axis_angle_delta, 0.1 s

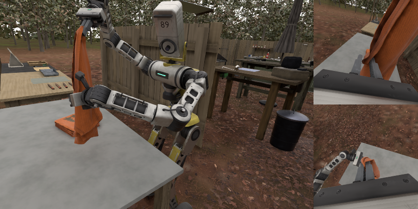R 521 -32 1359, 56 44 -71, 62 -79 -1, 3. L 588 18 1094, 21 -93 -31, -98 -22 0, 22. Base. Camera 733 772 1347, -57 -74 -35, -80 60 6

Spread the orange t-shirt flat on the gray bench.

right position: 0.0 0.0 0.0; rotation: 0.31 -0.46 -0.83 0.1; gripper: 0.0
left position: 0.4 0.0 -0.1; rotation: 0.00 0.00 -1.00 2.0; gripper: 2.6
